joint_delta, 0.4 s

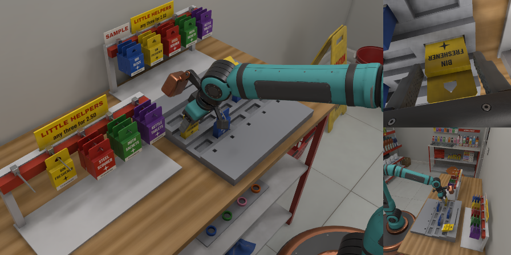R joints 6 -8 116 -8 47 18, 647 -82 82, 40 -14 -91, 34 94 0, 69. Camera 313 716 854, 28 -68 -68, -91 -40 2

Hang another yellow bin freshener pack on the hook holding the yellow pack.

R501505503499491500500
